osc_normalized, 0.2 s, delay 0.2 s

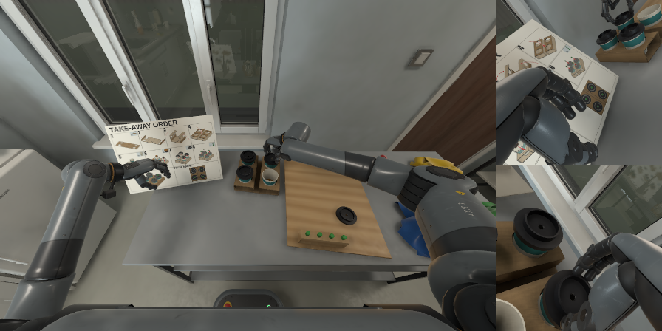R 676 -111 98, 1 -1 -100, 88 47 1, 54, tips 13 11 123, 26 79 125, 6 83 125, -14 43 57. L 508 341 134, 13 -21 -97, -77 60 -23, 44, tips 17 -17 124, 26 -77 124, 6 -77 124, -15 -77 121. Base. Head 0 49. Camera 129 0 653, 66 0 -75, 0 -100 0

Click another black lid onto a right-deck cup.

[0.000, 0.000, -0.002, 0.000, 0.000, 0.000, 0.18, 0.000, 0.000, 0.000, 0.000, 0.000, 0.000, 0.000, 0.000, 0.000, 0.000, 0.000, 0.000, 0.000, 0.000, 0.000, 0.000, 0.000, 0.000, 0.09, 0.000, 0.000, 0.000, 0.000, 0.000, 0.000, 0.000, 0.000, 0.000, 0.000, 0.000, 0.000, 0.000, 0.000, 0.000, 0.000, 0.000]
